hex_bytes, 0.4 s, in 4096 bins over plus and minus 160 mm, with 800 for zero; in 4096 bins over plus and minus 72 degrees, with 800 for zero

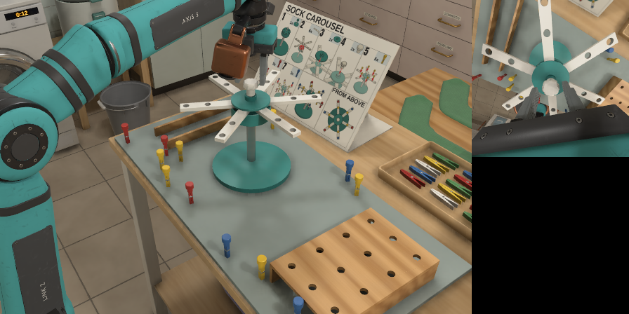R 18 535 995, 0 100 0, 96 0 -28, 46. Camera 807, -2 61 79, 100 3 0

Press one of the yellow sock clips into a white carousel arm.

AC77648017DB6B86C4AE0
